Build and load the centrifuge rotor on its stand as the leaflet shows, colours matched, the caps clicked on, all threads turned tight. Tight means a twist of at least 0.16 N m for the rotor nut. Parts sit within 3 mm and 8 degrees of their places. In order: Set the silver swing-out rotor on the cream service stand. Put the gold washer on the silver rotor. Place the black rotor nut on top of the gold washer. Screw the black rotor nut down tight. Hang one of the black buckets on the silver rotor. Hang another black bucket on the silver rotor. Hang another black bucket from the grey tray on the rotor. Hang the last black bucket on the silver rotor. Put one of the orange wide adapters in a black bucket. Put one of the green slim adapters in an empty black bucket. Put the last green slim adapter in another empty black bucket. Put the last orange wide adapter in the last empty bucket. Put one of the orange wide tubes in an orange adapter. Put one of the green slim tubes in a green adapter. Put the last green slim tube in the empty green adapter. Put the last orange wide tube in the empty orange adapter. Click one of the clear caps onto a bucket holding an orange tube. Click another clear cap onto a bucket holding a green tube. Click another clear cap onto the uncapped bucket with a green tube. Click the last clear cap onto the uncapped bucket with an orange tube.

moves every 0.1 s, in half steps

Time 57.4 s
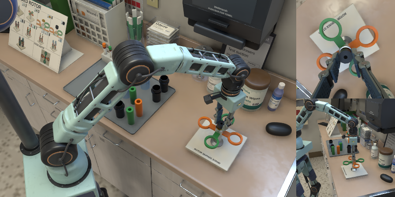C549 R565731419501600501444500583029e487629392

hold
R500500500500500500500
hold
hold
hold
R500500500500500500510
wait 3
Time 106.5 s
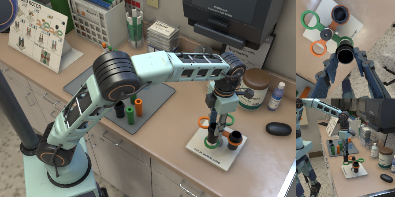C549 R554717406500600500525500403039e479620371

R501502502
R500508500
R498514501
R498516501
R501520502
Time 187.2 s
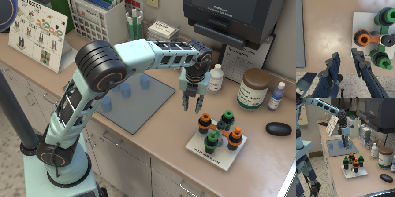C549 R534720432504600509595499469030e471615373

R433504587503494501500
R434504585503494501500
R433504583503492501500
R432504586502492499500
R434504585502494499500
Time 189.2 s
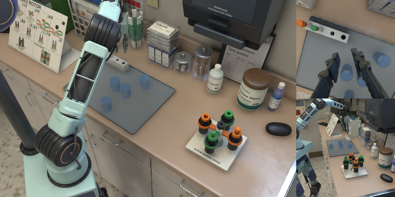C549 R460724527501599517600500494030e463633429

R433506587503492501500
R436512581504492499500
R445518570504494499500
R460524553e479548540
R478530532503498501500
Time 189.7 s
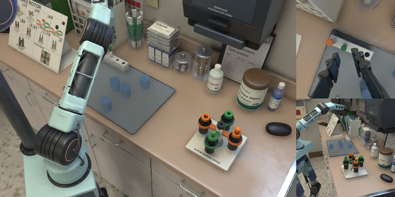C549 R446729546500598518600500499030e454648446

R493526512
hold
hold
R500500500
hold
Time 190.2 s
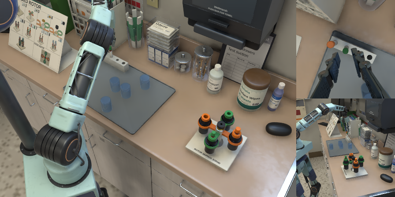C549 R445731547500598519600500499030e454650447

R499510503
R502528506
R501540509
R500536507
R501524504
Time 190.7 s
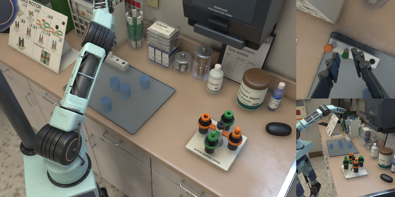C549 R446739548500598519600500499030e454653449

hold
hold
hold
hold
R500500500500500500479
hold
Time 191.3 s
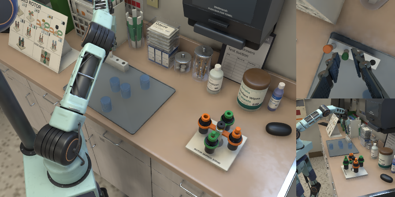C549 R446740548500598519600500499029e454654450

hold
hold
hold
hold
R500490500
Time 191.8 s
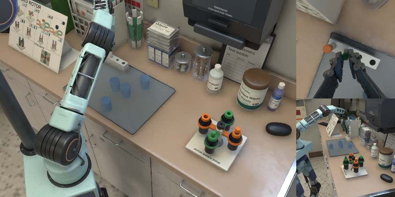C549 R446740548500598519600500499014e454654450

R500474500
R500454500
R500440500
R514436486
R541440463
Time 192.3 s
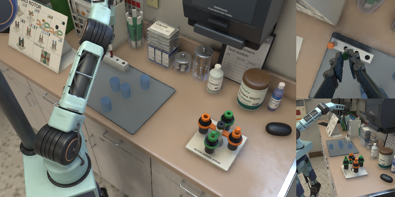C549 R447727547500598519600500499014e453649447

R563452444500502500500
R576466433
R578478429498502501500
R580482428e545460434
R581484427498502501500e541466435
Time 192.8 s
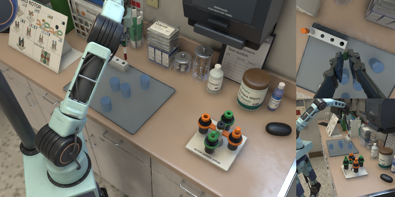C549 R469718528500598520600500498014e465634429

R580484428e532468436
R580484428497502499500e527472439
R578484429497504499500
R578486429
R580484428
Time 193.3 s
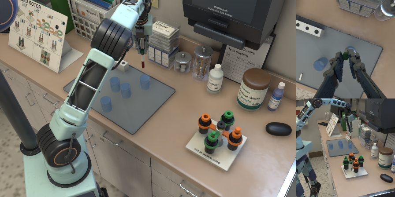C549 R490713508501598519600500495014e472626412

R578484429500502500500
R580484428
R581484430497502499500
R581484430497504499500
R581484430
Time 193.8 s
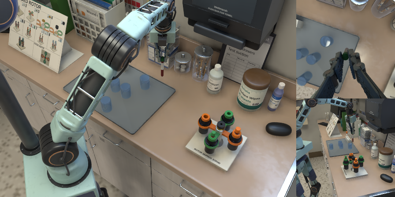C549 R512709488501598519600500493014e476622398

R580484428500502500500
R580484428e520502458
R581484427498502501500
R581484427498504501500
R579486431
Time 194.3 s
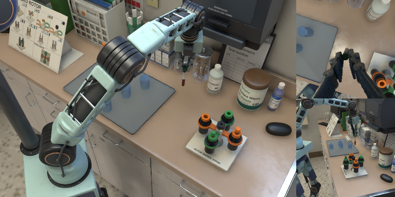C549 R534704468501598519600501491014e480623387

R581484430499502498500
R581486430499502498500
R580486428
R580484428500504500500
R580484428
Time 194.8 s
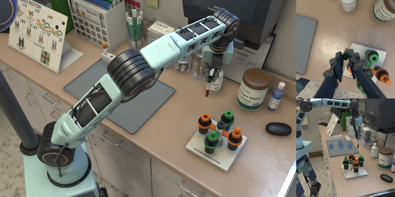C549 R556700448501598519599501488014e487627380

R581486430
R574494434499502498500
R567502441
R549512455499502498500
R529524476e519522490
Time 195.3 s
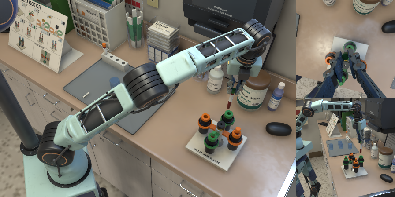C549 R573700433502598518599501487014e495635377

R512524489
hold
R500500500
hold
hold
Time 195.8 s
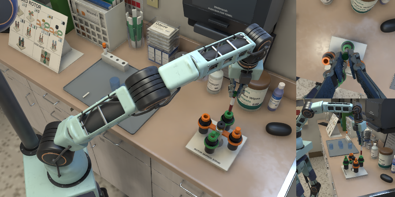C549 R574703432502598518599500487014e496637376

R500508500
R500516500
R500520500
R500522500
R500534500
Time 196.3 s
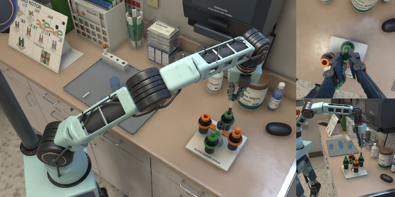C549 R574708432502598518599500487014e497637375

R500548500
R500558500
R500558500
R500556500
R500552500
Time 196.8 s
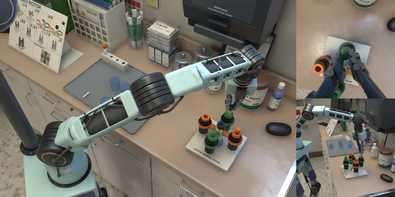C549 R574723432502598518599500487014e499640374

R500538500
R500518500
R498506501
hold
R500500500
hold
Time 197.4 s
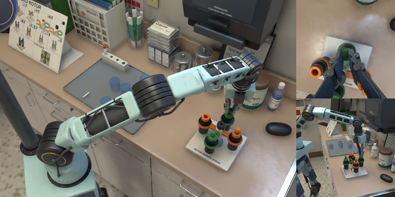C549 R574727432502598518599500487014e500641374

R500500500500500500519
hold
hold
hold
hold
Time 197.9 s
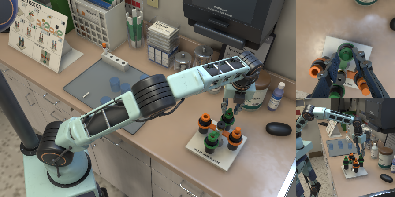C549 R574727432502598518599500487033e500641374

hold
R500496500
R498476501
R494456506
R472452523500502500500
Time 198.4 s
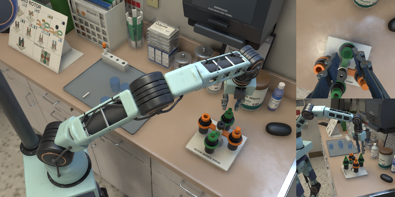C549 R573721433502598518599500487033e499639374

R449458543
R433472559500502500500
R423486565
R420498567501502502500e469470515
R418502571e471474517
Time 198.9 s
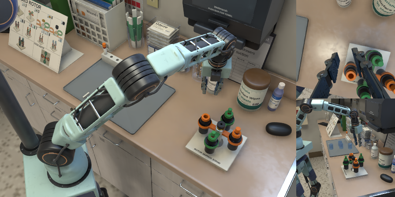C549 R556716448503598519599500485033e489629378

R419506570502502499500e472476523
R419506570
R418506569501502502500
R420506567501502502500
R421506569501502502500
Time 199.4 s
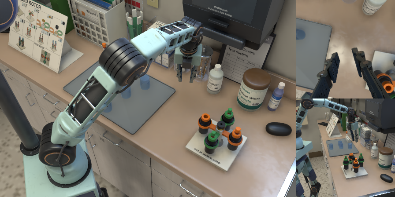C549 R534717467504598519598500483033e482623386

R419506570
R418506571503502501500
R418506571
R418506569502502499500
R423506568
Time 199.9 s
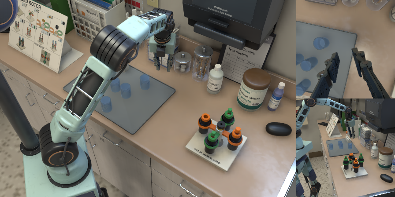C549 R509719489505598520598499481033e475622397

R421506569501502502500
R419506570e487510545
R419506570502502499500e485510546
R419506570502502499500
R417506570503502501500
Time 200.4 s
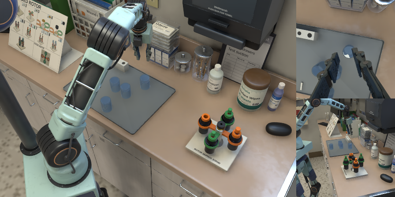C549 R487721508505598521598500479033e470624410

R421508569503502501500
R421506569503502501500
R419506570502502499500
R419506570502502499500
R419508570
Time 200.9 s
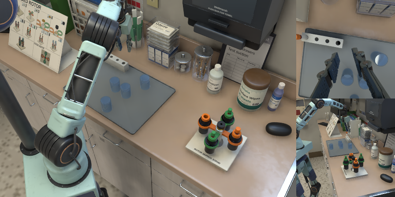C549 R467723526505598521597500477033e462630426

R421508569503502501500
R418506571
R418506571502502499500
R423510568503504498500
R433518561
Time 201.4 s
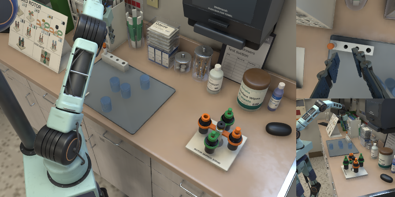C549 R443725547506597522597500474033e450642443

R444524549
R464530533
R482530517e496524515
R494518506
hold
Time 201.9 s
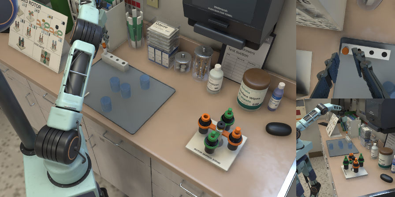C549 R437731553506597523597500474033e444651451

hold
hold
R502518503
R503538508
R502542511
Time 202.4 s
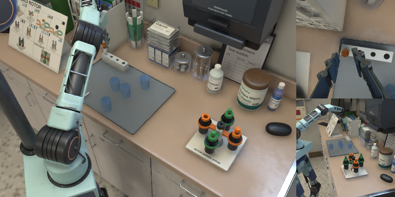C549 R437736554506597523597500474033e445653452

R503532508
R502516503
hold
hold
R500500500500502500479
hold
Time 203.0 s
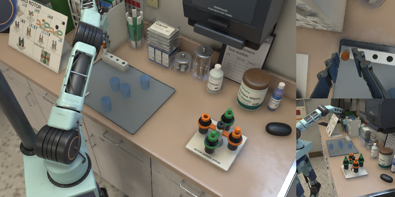C549 R437740555506597523596500474032e444655453

hold
hold
hold
hold
R500496500
R500482500
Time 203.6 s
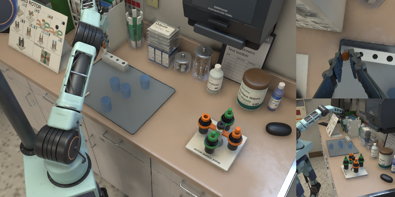C549 R437739555507597523596500474017e444655453

R500464500
R500446500
R504434495
R524436475
R548446449
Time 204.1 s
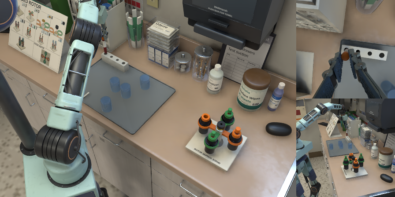C549 R439725553507597523596500473017e445649449

R563458429
R566472423
R567482424e547446430
R571484422
R571484422498498501500
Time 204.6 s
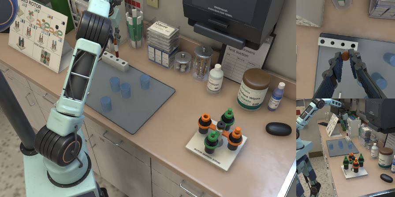C549 R457718532507597524596500473017e457631430

R571484422
R569484423
R572484421
R570484420
R569484423
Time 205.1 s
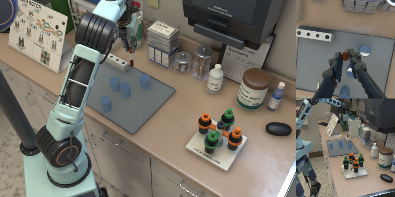C549 R477713510506597524597500474017e462620410

R571484422
R572484421
R572484421
R569484423
R571484422
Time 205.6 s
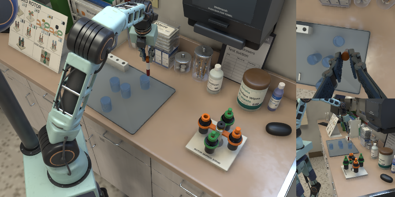C549 R496709489506597524597500474017e462614394

R571484422e501492454
R569486423e503494457
R571484422
R569484423
R572484421
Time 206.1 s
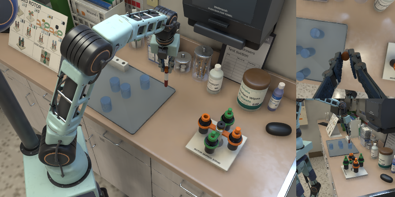C549 R515704467506597524597500474017e462611382

R573484423
R570484425
R572486424
R571486422
R572486421
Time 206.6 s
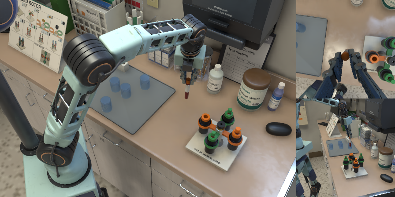C549 R533700448506597524597500474017e465612375

R569488423
R563496429
R553506443
R534518465
R517526482
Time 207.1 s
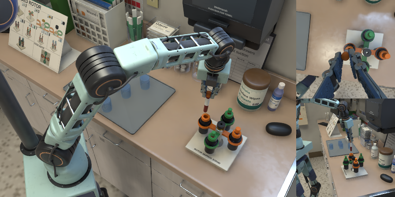C549 R550700429506597523597500474017e471616369

R506518494
hold
hold
hold
R498508501
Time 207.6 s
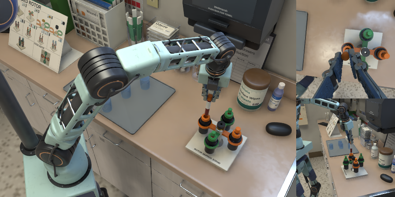C549 R551703428506597523597500474017e472616369

R497514502
R499518503e506504494
R501520502e507504493
R502536499e509506496
R500550500e513508498
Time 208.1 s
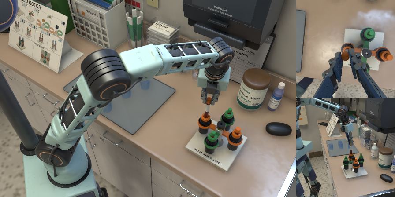C549 R551709428506597523597500474017e474617368

R500556500e515512497
R500556500e518512498
R500556500e518512498
R500554500e518512498
R500536500
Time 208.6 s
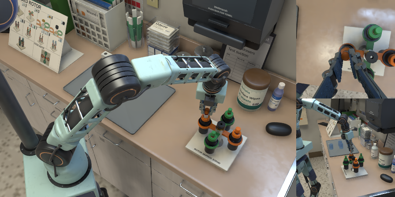C549 R551724428506597523597500474017e480621368

R500518500
R500506500
hold
hold
hold
R500498500500500500540
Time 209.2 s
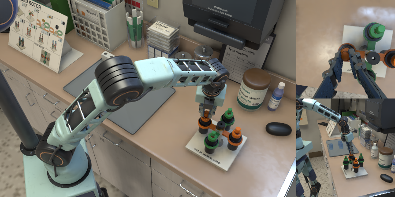C549 R551727428506597523597500474017e481622368

R500500500500500500540
R500500500500500500540
R500500500500500500537
hold
hold
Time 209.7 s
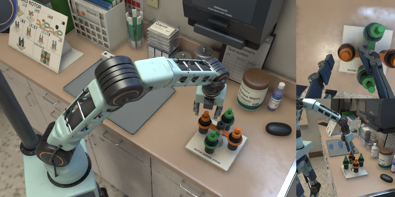C549 R551727428506597523597500474063e480622368

hold
hold
R500488500
R498466501
R478454507497500499500
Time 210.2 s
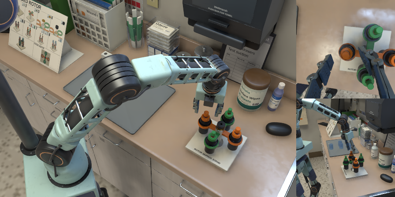C549 R550722429507597523597500474063e479621368

R447460518496500501500
R420476531494500502500
R407496537494500502500
R401510539494500502500
R401518539492500503500
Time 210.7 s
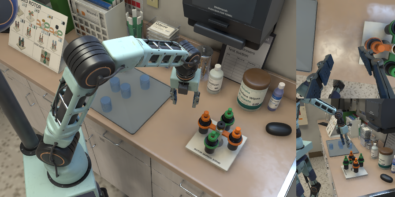C549 R527719438506598518597499474063e465612374

R401520539493500504500
R399522540495500503500
R401520539495500503500
R402520536493500504500
R401522539492500503500
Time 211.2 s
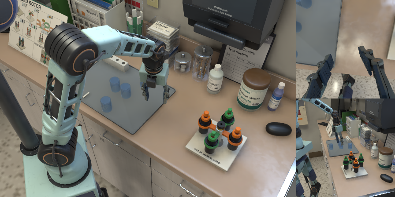C549 R500725449504599512596499473063e454608380

R403522538494498502500
R401520539495498503500
R401520539495500503500
R403522538495500503500
R403522538495500503500
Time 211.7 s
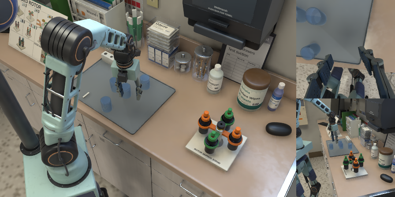C549 R473731460502600506597499474063e451608388

R404522540495500503500e513512537
R402524541494500502500e514514543
R409526536495500503500
R422530530495500503500
R445534522
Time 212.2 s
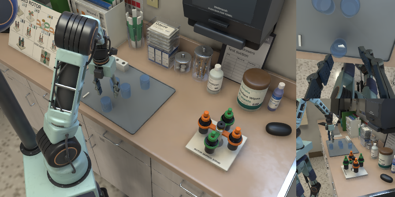C549 R449739469501600500596499474063e453612400

R467536512
R486528504499500503500
hold
hold
hold
